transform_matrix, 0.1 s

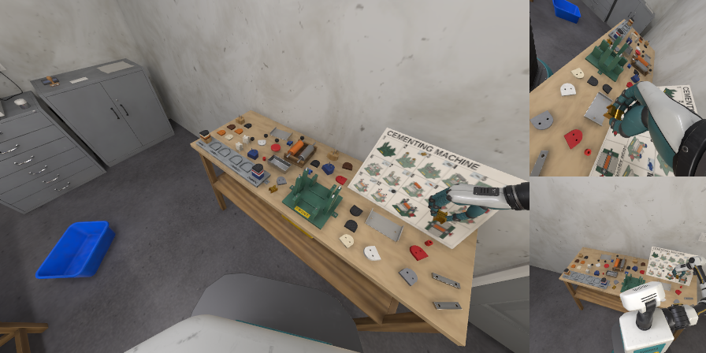R 431 -468 202, 0 0 -100, 49 87 0, 17, tips 15 32 124, 21 64 125, 4 65 125, -12 60 122, -28 62 109. Base. Camera 75 6 687, 64 13 -76, 19 -98 -1
matrix: -0.870 0.494 0.004 0.431 0.494 0.870 -0.002 -0.468 -0.004 0.000 -1.000 0.202; gripper: 0.017; thumb: 0.015 0.032 0.124; index: 0.021 0.064 0.125; middle: 0.004 0.065 0.125; ring: -0.012 0.060 0.122; little: -0.028 0.062 0.109
base: 0.000 0.000 0.000

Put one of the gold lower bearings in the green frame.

matrix: -0.869 0.494 0.004 0.431 0.494 0.870 -0.004 -0.467 -0.005 -0.001 -1.000 0.203; gripper: 0.003; thumb: 0.017 0.051 0.117; index: 0.021 0.052 0.121; middle: 0.004 0.059 0.123
base: 0.017 0.057 -0.002
